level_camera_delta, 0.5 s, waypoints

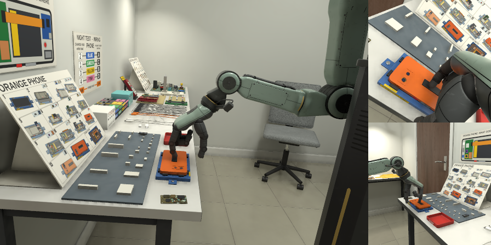R 37 326 789, 7 100 0, -100 7 -1, 43, tips 19 13 149, 20 98 150, 8 52 90, -13 48 80. Base. Camera 376, 2 27 96, 100 -8 0

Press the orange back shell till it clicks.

R500516500500500500501t500500500i500500500m500500499r500500500 B500500500
